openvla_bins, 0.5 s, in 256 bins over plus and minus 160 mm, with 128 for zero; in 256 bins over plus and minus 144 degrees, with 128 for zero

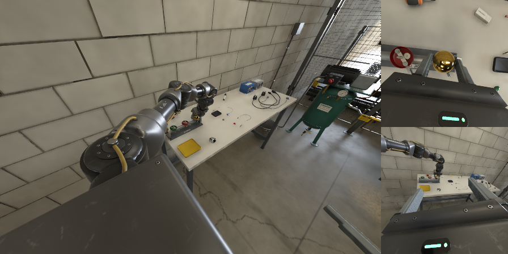R 321 131 237, -30 -57 76, 87 -50 -4, 110. L 41 -81 965, -25 37 90, 86 -33 38, 55. Camera 661, 0 -75 -66

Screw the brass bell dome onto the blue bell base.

128 128 128 128 128 128 255 128 128 128 128 166 161 115
